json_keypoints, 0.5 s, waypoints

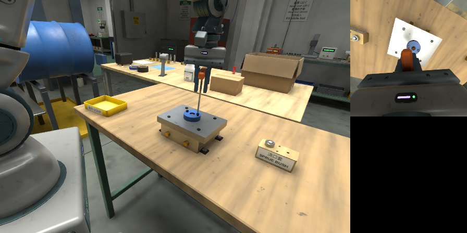R 533 59 184, 0 0 -100, -75 66 0, 17. Base. Camera 215 -352 342, 43 78 -46, 88 -47 4
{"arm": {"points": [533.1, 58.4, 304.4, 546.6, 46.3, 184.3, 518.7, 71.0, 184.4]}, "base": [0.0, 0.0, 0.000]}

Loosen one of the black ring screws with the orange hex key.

{"arm": {"points": [533.0, 58.3, 295.9, 540.7, 52.9, 175.9, 524.3, 64.2, 176.0]}, "base": [-0.3, 0.0, 0.000]}
